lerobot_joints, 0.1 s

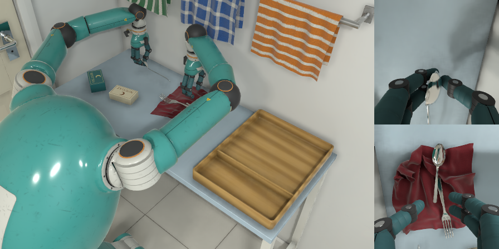R joints 125 37 -72 71 -85 96 57, 587 -13 88, -1 0 -100, -100 -9 1, 37, tips 0 -28 146, 12 27 146, -12 26 147. L joints 106 67 -61 70 -92 96 29, 636 320 44, 1 0 -100, 100 3 1, 0, tips 0 13 145, 12 -5 147, -12 0 144. Torso joints 308. Base. Camera -294 -730 966, 56 47 -68, 65 -76 1
{"right_j1.pos": 124.7, "right_j2.pos": 37.3, "right_j3.pos": -72.1, "right_j4.pos": 70.9, "right_j5.pos": -85.2, "right_j6.pos": 96.4, "right_j7.pos": 56.7, "right_grip.pos": 29, "right_thumb_x.pos": 0.0, "right_thumb_y.pos": -27.6, "right_thumb_z.pos": 145.7, "right_index_x.pos": 11.5, "right_index_y.pos": 26.6, "right_index_z.pos": 146.5, "right_middle_x.pos": -11.5, "right_middle_y.pos": 26.5, "right_middle_z.pos": 146.6, "left_j1.pos": 106.0, "left_j2.pos": 67.0, "left_j3.pos": -61.1, "left_j4.pos": 70.3, "left_j5.pos": -92.0, "left_j6.pos": 95.6, "left_j7.pos": 29.4, "left_grip.pos": 0, "left_thumb_x.pos": 0.0, "left_thumb_y.pos": 13.4, "left_thumb_z.pos": 145.1, "left_index_x.pos": 11.5, "left_index_y.pos": -4.7, "left_index_z.pos": 146.7, "left_middle_x.pos": -11.5, "left_middle_y.pos": 0.4, "left_middle_z.pos": 144.4, "t1.pos": 307.6, "forward.pos": 0.0, "left.pos": 0.0, "turn_left.pos": 0.0}

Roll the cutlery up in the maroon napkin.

{"right_j1.pos": 125.3, "right_j2.pos": 35.8, "right_j3.pos": -71.9, "right_j4.pos": 72.2, "right_j5.pos": -85.0, "right_j6.pos": 96.6, "right_j7.pos": 58.1, "right_grip.pos": 30, "right_thumb_x.pos": 0.0, "right_thumb_y.pos": -28.1, "right_thumb_z.pos": 145.6, "right_index_x.pos": 11.5, "right_index_y.pos": 26.7, "right_index_z.pos": 146.4, "right_middle_x.pos": -11.5, "right_middle_y.pos": 26.9, "right_middle_z.pos": 146.6, "left_j1.pos": 106.0, "left_j2.pos": 67.0, "left_j3.pos": -61.1, "left_j4.pos": 70.3, "left_j5.pos": -92.0, "left_j6.pos": 95.6, "left_j7.pos": 29.4, "left_grip.pos": 0, "left_thumb_x.pos": 0.0, "left_thumb_y.pos": -2.2, "left_thumb_z.pos": 137.5, "left_index_x.pos": 11.5, "left_index_y.pos": 5.5, "left_index_z.pos": 142.4, "left_middle_x.pos": -11.5, "left_middle_y.pos": 12.2, "left_middle_z.pos": 137.8, "t1.pos": 307.6, "forward.pos": 0.2, "left.pos": 0.0, "turn_left.pos": 0.0}
